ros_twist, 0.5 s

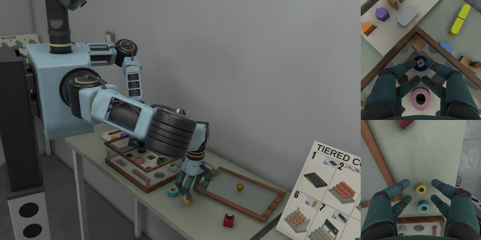R 378 -291 60, 0 0 -100, -98 -20 0, 41, tips 19 -29 131, 19 28 131, -19 29 131, -19 -28 131. L 350 84 58, 25 39 -89, 84 -55 0, 16, tips 19 16 130, 19 -16 131, -19 -7 128, -19 9 128. Base. Camera -111 -1037 704, 46 80 -40, 88 -48 4

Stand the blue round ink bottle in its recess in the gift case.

right_twist: {linear: {x: 0.000, y: 0.001, z: 0.000}, angular: {x: 0.00, y: 0.00, z: 0.00}}
right_gripper: {position: 0.041}
right_thumb: {thumb_x: 0.000, thumb_y: 0.000, thumb_z: 0.000}
right_index: {index_x: 0.000, index_y: 0.000, index_z: 0.000}
right_middle: {middle_x: 0.000, middle_y: 0.000, middle_z: 0.000}
right_ring: {ring_x: 0.000, ring_y: 0.000, ring_z: 0.000}
left_twist: {linear: {x: -0.003, y: 0.006, z: -0.010}, angular: {x: 0.01, y: -0.01, z: 0.00}}
left_gripper: {position: 0.001}
left_thumb: {thumb_x: 0.000, thumb_y: 0.000, thumb_z: 0.000}
left_index: {index_x: 0.000, index_y: 0.000, index_z: 0.000}
left_middle: {middle_x: 0.000, middle_y: 0.000, middle_z: 0.000}
left_ring: {ring_x: 0.000, ring_y: 0.000, ring_z: 0.000}
cmd_vel: {linear: {x: 0.000, y: 0.000}, angular: {z: 0.000}}
